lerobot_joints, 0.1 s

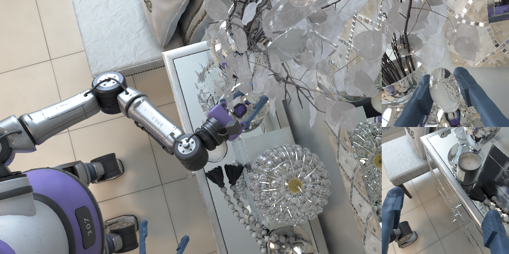R joints 58 31 -35 133 -106 89 36, 397 -55 303, 34 67 -65, 76 -61 -23, 100. L joints 67 18 -49 89 -18 -86 -121, 706 215 381, 90 44 -7, 44 -90 0, 24. Torso joints 235. Camera 516 115 1175, 2 8 -100, 96 -27 0
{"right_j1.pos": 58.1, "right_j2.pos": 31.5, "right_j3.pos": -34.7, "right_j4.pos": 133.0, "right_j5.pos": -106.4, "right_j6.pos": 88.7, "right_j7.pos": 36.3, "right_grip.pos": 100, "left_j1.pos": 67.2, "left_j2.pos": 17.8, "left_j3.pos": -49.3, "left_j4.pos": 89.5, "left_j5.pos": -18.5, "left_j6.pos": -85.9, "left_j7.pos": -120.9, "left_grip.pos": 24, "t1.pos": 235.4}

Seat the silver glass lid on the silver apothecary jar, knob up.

{"right_j1.pos": 58.1, "right_j2.pos": 31.5, "right_j3.pos": -34.7, "right_j4.pos": 133.1, "right_j5.pos": -106.4, "right_j6.pos": 88.7, "right_j7.pos": 36.3, "right_grip.pos": 100, "left_j1.pos": 66.7, "left_j2.pos": 17.9, "left_j3.pos": -49.5, "left_j4.pos": 89.6, "left_j5.pos": -18.8, "left_j6.pos": -85.7, "left_j7.pos": -120.5, "left_grip.pos": 0, "t1.pos": 235.4}
